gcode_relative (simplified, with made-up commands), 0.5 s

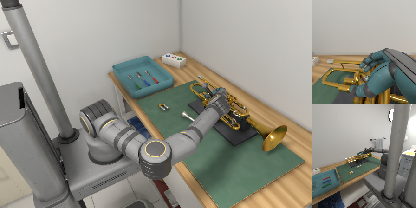R 555 10 160, 1 86 -51, 100 -1 1, 41, tips 13 13 104, 20 65 105, 5 66 105. Base. Camera -11 -626 747, 33 73 -60, 88 -47 -8

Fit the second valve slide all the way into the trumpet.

G91 G1 X-16.7 Y13.9 Z25.0 A0.0 B0.0 C0.0 S40.9
